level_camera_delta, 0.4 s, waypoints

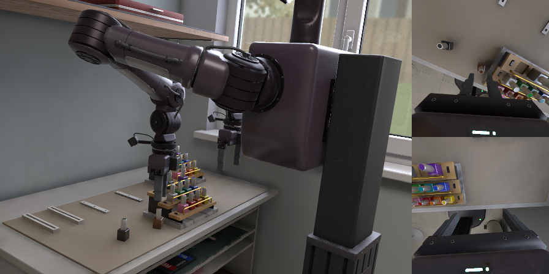R 106 314 1264, -1 100 0, 53 1 85, 103. L -96 363 1040, 0 100 -1, 21 1 98, 29. Base. Camera 470, 2 18 98, 100 -9 0

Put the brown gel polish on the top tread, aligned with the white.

R530532515500500499506 L500517503500500500500 B500500500
